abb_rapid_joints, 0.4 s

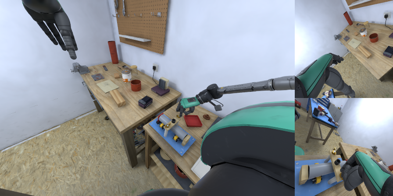R joints 19 106 -57 101 -15 46 73, 326 -430 161, 9 15 -98, 53 83 18, 0, tips 21 44 80, 17 48 125, 7 44 74, -10 40 66, -22 39 60. L joints 101 12 -57 82 58 -110 57, 497 -8 544, 0 0 -100, -100 0 0, 96, tips 15 12 123, 21 -106 124, 4 -106 125, -13 -107 122, -28 -104 102. Torso joints 402. Base. Head -30 38. Camera 79 -45 623, 67 -39 -62, -50 -87 0
T_ROB_R: MoveAbsJ [19.3,106.1,-57.0,100.8,-14.6,45.7,73.4], vmax, fine, tool0;
T_ROB_R: g_MoveTo 0.0;
T_ROB_R: Set_thumb [21.4,43.7,80.3];
T_ROB_R: Set_index [17.1,48.4,124.7];
T_ROB_R: Set_middle [6.6,43.8,74.1];
T_ROB_R: Set_ring [-10.3,39.7,66.1];
T_ROB_R: Set_little [-22.2,38.8,59.6];
T_ROB_L: MoveAbsJ [100.8,11.7,-57.1,81.7,58.3,-110.0,56.5], vmax, fine, tool0;
T_ROB_L: g_MoveTo 96.0;
T_ROB_L: Set_thumb [15.1,12.0,123.1];
T_ROB_L: Set_index [21.1,-105.7,124.2];
T_ROB_L: Set_middle [4.0,-106.2,125.3];
T_ROB_L: Set_ring [-12.5,-106.9,121.6];
T_ROB_L: Set_little [-28.1,-104.4,102.2];
Set_torso [402.2];
Set_base [0.0,0.0,0.0];
Set_head [-30.0,38.1];

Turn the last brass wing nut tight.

T_ROB_R: MoveAbsJ [17.6,102.0,-54.9,98.8,-18.1,44.1,75.4], vmax, fine, tool0;
T_ROB_R: Set_thumb [21.4,43.8,80.0];
T_ROB_R: Set_index [17.1,47.4,124.7];
T_ROB_R: Set_middle [6.7,43.8,74.0];
T_ROB_R: Set_ring [-10.3,39.8,65.9];
T_ROB_R: Set_little [-22.1,38.8,59.6];
T_ROB_L: MoveAbsJ [100.9,11.6,-57.2,81.5,58.3,-109.9,56.5], vmax, fine, tool0;
Set_head [-30.1,38.1];
